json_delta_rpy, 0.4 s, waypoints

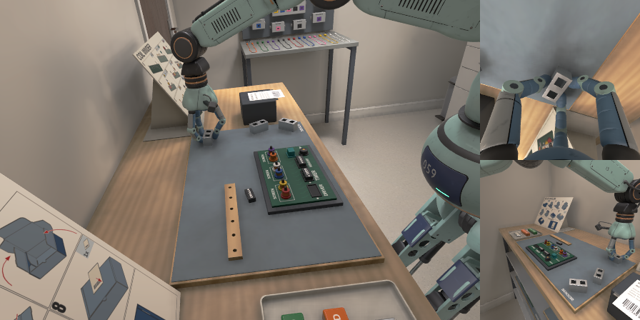R 623 -230 35, -1 0 -100, 99 -11 -1, 28, tips 0 -24 146, 17 12 144, -16 12 144. Base. Camera 545 551 417, -1 -85 -52, -99 7 -9

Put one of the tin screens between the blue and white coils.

{"arm": {"position": {"x": -14.3, "y": 19.4, "z": 33.3}, "rotation": {"roll": 0.0, "pitch": -0.5, "yaw": 0.8}, "grip": 0.09, "thumb": {"thumb_x": 0.0, "thumb_y": 11.0, "thumb_z": -4.0}, "index": {"index_x": -7.1, "index_y": -7.1, "index_z": -3.1}, "middle": {"middle_x": 7.1, "middle_y": -7.0, "middle_z": -4.1}}, "base": {"forward": 0.0, "left": 0.1, "turn_left": 0.0}}
